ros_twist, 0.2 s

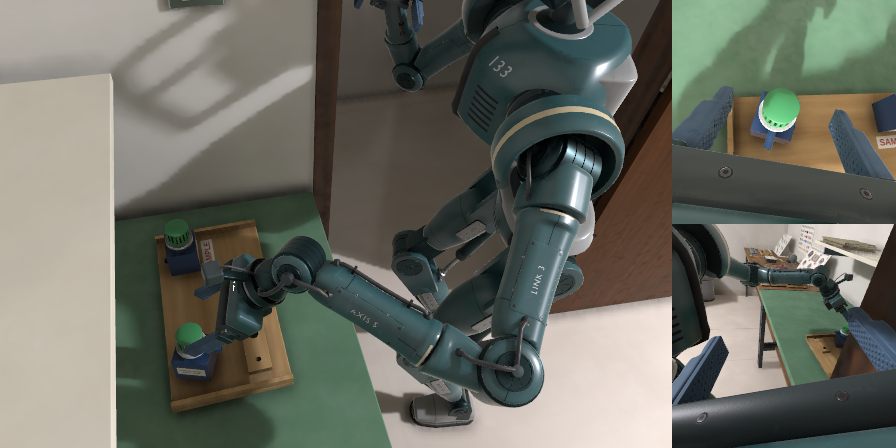R 292 -131 382, -3 100 -7, 93 5 35, 110. L 564 404 161, 72 4 -69, 6 -100 0, 88. Base. Camera 378 843 918, -1 -65 -76, -100 -4 5

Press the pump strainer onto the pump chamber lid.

right_twist: {linear: {x: 0.000, y: 0.000, z: 0.000}, angular: {x: 0.00, y: 0.00, z: 0.00}}
right_gripper: {position: 0.110}
left_twist: {linear: {x: -0.159, y: -0.008, z: 0.077}, angular: {x: 0.00, y: -0.01, z: 0.04}}
left_gripper: {position: 0.099}
cmd_vel: {linear: {x: 0.000, y: 0.000}, angular: {z: 0.00}}
